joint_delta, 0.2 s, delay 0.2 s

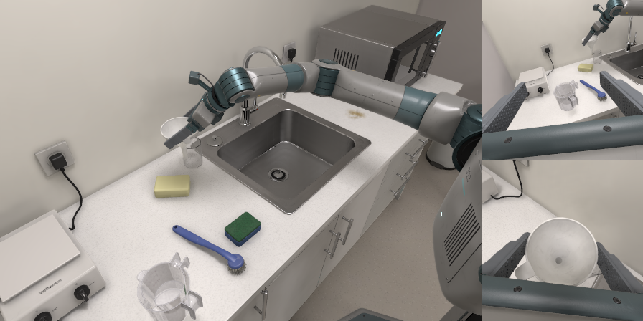R joints 88 28 -75 90 -132 80 55, 837 -144 1144, 71 0 -70, 6 -100 7, 109. L joints -5 54 67 136 -70 78 -7, 401 420 1281, 79 -58 -22, -60 -80 -6, 128. Torso joints 742. Camera 407 529 1703, 25 -71 -66, -94 -33 0

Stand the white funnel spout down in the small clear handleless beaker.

R491565514428532431439498 L500499500499500500499500
